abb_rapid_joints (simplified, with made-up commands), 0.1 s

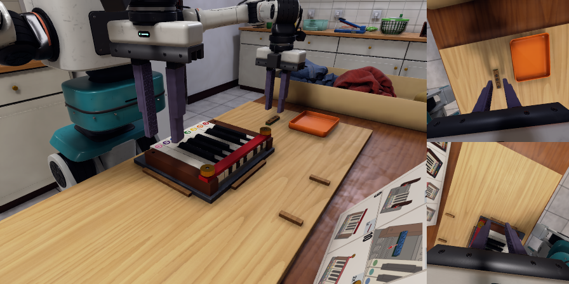R joints 128 36 -117 97 -60 85 128, 457 -182 958, 0 0 -100, -97 -24 0, 40. L joints 103 56 -98 107 98 -91 -42, 443 267 868, 0 0 -100, 100 -5 0, 30. Torso joints 255. Base. Camera 767 -443 1145, -55 70 -46, 79 62 0
T_ROB_R: MoveAbsJ [128.2,36.0,-116.8,97.2,-60.4,84.8,128.4], v10, fine, tool0;
T_ROB_R: g_MoveTo 39.7;
T_ROB_L: MoveAbsJ [102.9,55.7,-97.7,106.8,97.8,-90.7,-42.2], v10, fine, tool0;
T_ROB_L: g_MoveTo 29.6;
Set_torso [255.3];
Set_base [0.0,0.0,0.0];

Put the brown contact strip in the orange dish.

T_ROB_R: MoveAbsJ [128.3,35.9,-116.7,97.1,-60.3,84.9,128.3], v10, fine, tool0;
T_ROB_L: MoveAbsJ [102.8,56.2,-97.5,107.0,97.7,-90.7,-40.7], v40, fine, tool0;
Set_torso [254.5];
Set_base [-0.2,0.0,0.0];
